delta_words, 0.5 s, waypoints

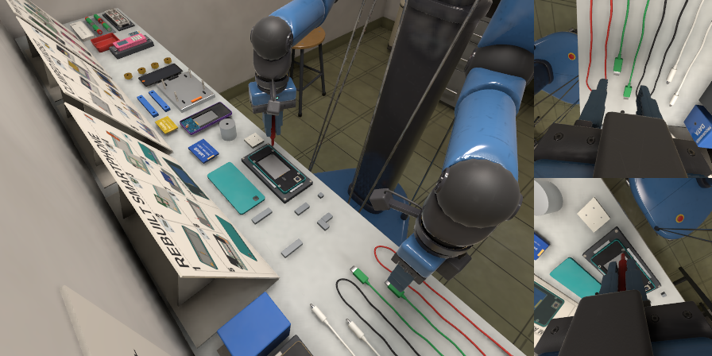R 2 508 561, 0 100 0, 98 0 21, 13. L 222 503 199, 0 100 0, -78 0 -62, 43. Base. Camera 605, -2 78 63, 100 2 0

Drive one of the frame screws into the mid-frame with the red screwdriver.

R right 1 up 7 cw 24 close 13 L right 0 B500500500
